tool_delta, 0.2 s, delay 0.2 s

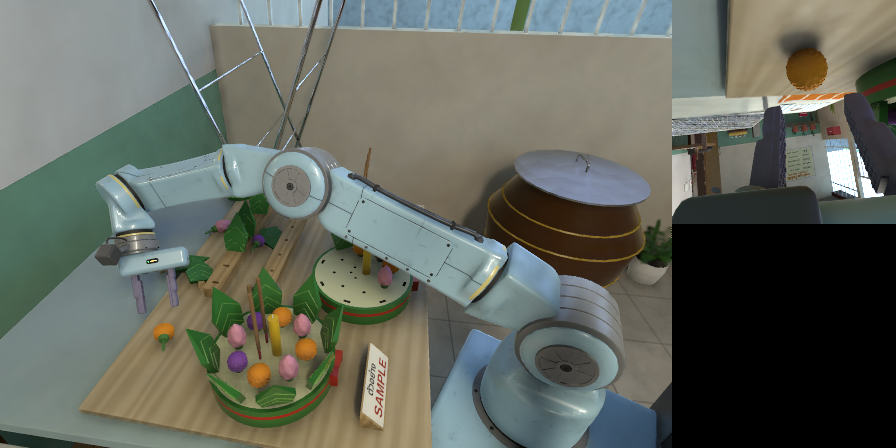R -317 476 453, 20 75 -63, 95 1 32, 39. Base. Camera 547, 0 56 83, 100 -1 0

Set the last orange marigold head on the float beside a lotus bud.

R513501519500472500500 B500500500
